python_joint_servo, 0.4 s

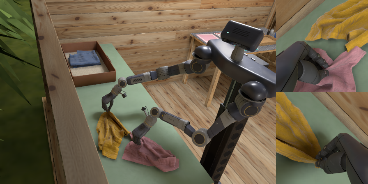R joints 55 56 -74 41 73 -40 -29, 610 -453 37, 0 0 -100, 100 10 0, 0, tips 15 37 125, 22 51 126, 4 51 127, -13 47 122, -27 49 109. L joints -25 38 -41 56 -11 -74 73, 514 -109 36, 0 -1 -100, -99 -16 0, 2, tips 15 -34 125, 22 -51 126, 2 -50 125, -13 -48 122, -28 -49 109. Torso joints 664. Base. Camera 991 843 1165, -35 -74 -58, -93 37 9
right.servo_j([0.956, 0.984, -1.286, 0.721, 1.282, -0.704, -0.512])
right.gripper.move(0.000)
right.move_thumb(0.015, 0.037, 0.125)
right.move_index(0.022, 0.051, 0.126)
right.move_middle(0.004, 0.051, 0.127)
right.move_ring(-0.013, 0.047, 0.122)
right.move_little(-0.027, 0.049, 0.109)
left.servo_j([-0.431, 0.671, -0.717, 0.982, -0.191, -1.291, 1.278])
left.gripper.move(0.002)
left.move_thumb(0.015, -0.034, 0.125)
left.move_index(0.022, -0.051, 0.126)
left.move_middle(0.002, -0.050, 0.125)
left.move_ring(-0.013, -0.048, 0.122)
left.move_little(-0.028, -0.049, 0.109)
torso.move(0.664)
base.move(0.000, 0.000, 0.000)

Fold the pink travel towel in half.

right.servo_j([0.956, 0.985, -1.285, 0.718, 1.282, -0.703, -0.515])
right.move_thumb(0.022, 0.086, 0.095)
right.move_index(0.018, 0.023, 0.111)
right.move_middle(0.006, 0.034, 0.117)
right.move_ring(-0.013, 0.048, 0.122)
right.move_little(-0.027, 0.050, 0.109)
left.servo_j([-0.400, 0.646, -0.719, 1.021, -0.198, -1.305, 1.252])
left.gripper.move(0.000)
left.move_thumb(0.022, -0.082, 0.096)
left.move_index(0.017, -0.023, 0.110)
left.move_middle(0.005, -0.037, 0.117)
